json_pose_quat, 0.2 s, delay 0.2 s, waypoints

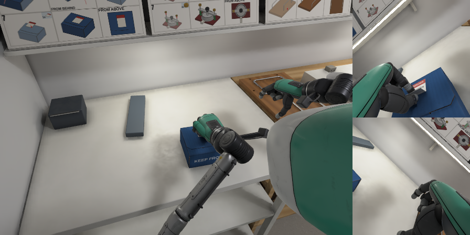R 584 -268 958, 33 8 -94, 91 25 34, 50, tips 15 3 124, 15 91 125, 6 44 74, -10 40 66, -21 39 60. L 565 -32 899, 44 -1 -90, -89 -6 -44, 0, tips 15 -41 124, 17 -52 126, 6 -44 67, -10 -41 60, -22 -41 53. Base. Camera 83 210 1406, 74 -21 -63, -28 -96 0
{"right": {"position": [0.584, -0.268, 0.958], "rotation": [0.108, 0.599, 0.782, 0.134], "gripper": 0.050, "thumb": [0.015, 0.003, 0.124], "index": [0.015, 0.091, 0.125], "middle": [0.006, 0.044, 0.074], "ring": [-0.010, 0.040, 0.066], "little": [-0.021, 0.039, 0.060]}, "left": {"position": [0.565, -0.032, 0.899], "rotation": [0.154, -0.709, 0.667, -0.169], "gripper": 0.000, "thumb": [0.015, -0.041, 0.124], "index": [0.017, -0.052, 0.126], "middle": [0.006, -0.044, 0.067], "ring": [-0.010, -0.041, 0.060], "little": [-0.022, -0.041, 0.053]}, "base": [0.000, 0.000, 0.000]}

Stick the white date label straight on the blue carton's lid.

{"right": {"gripper": 0.049, "thumb": [0.015, 0.002, 0.124], "middle": [0.006, 0.044, 0.073], "little": [-0.022, 0.039, 0.059]}, "left": {"position": [0.564, -0.032, 0.897], "rotation": [0.081, -0.723, 0.682, -0.080], "thumb": [0.016, -0.044, 0.123], "index": [0.018, -0.044, 0.123], "middle": [0.006, -0.044, 0.066], "little": [-0.021, -0.041, 0.053]}}
